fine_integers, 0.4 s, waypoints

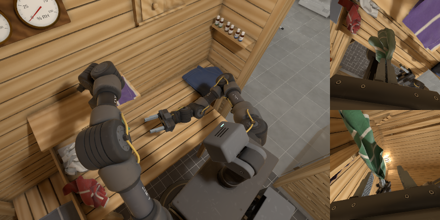R 456 -26 353, 35 92 17, -94 35 0, 61. L 556 93 506, -7 -2 -100, 25 -97 0, 2. Base. Camera 110 244 1189, 36 -40 -85, -72 -70 2
45641,-2627,35303,-8393,12101,9967,6062,55574,9332,50592,31046,3916,-1126,212,0,0,0

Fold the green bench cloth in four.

45631,-2623,35301,-8392,12102,9969,6062,55571,9329,50602,31047,3901,-1123,56,0,0,5
